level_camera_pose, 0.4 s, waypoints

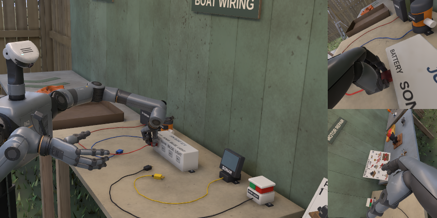R -199 475 1217, 78 1 62, 59 33 -74, 96, tips 17 -13 122, 29 106 123, 6 107 125, -18 107 121. L -38 797 2093, 13 98 14, 62 4 -78, 16, tips 16 -32 124, 25 -67 126, 6 -61 125, -14 -43 56. Base. Camera 858, 1 28 96, 100 -3 0
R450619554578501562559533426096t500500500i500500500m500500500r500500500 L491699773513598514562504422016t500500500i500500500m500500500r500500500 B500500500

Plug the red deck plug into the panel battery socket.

L490699774513598513562502422017t501509499i500493498m500488498r500502507
